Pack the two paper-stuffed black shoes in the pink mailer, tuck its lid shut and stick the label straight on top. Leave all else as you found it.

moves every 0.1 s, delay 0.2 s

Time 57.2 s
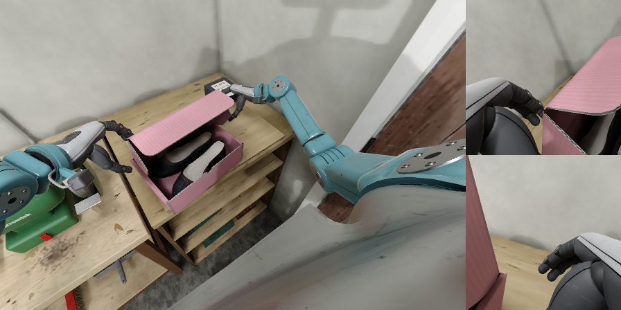C551 R489614394443582491440467573066t515506625i521587626m504588626e556591316 L438578318532590530521525405067t515494625i521412626m504412625e394578227 E466552

R480510495514480490500 L525472515486482489500
R481510492513480490500 L533488523487481489500e524474544
R482510490511481490500 L537498528488480488500e521468538
R484511491509485492500 L536504529489480488500e519467532
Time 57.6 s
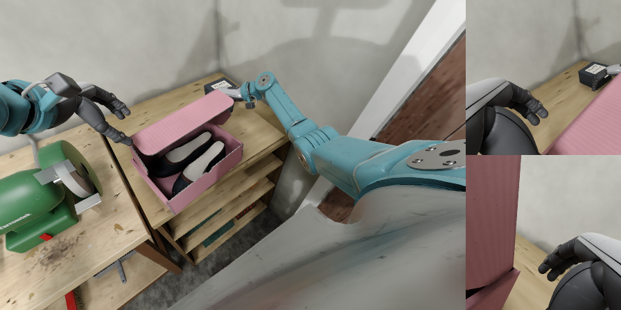C551 R481618393456590493418464545066t515506625i521587626m504588626e548584323 L448564323541589520545499411067t515494625i521412626m504412625e402566247 E466552

R489512491506491495500 L531512527490482489500e520474525
R494512492 L525517524491486490500e519485518
R497510494 L519517519493489492500e518494513
R497507496 L513513513495492494500
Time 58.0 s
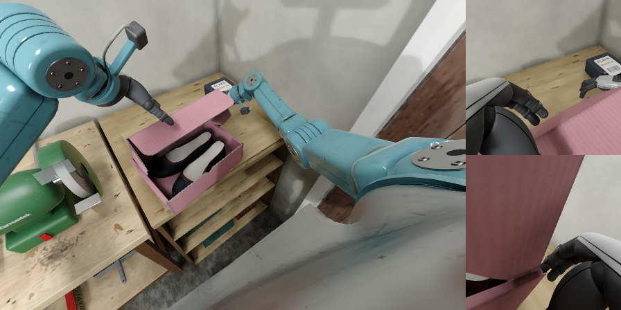C551 R476623390465593495410467529066t515506625i521587626m504588626e544583323 L462568334550585517564478426067t515494625i521412626m504412625e410555258 E466552

R498503499 L506507507
hold
Lm500501500
hold
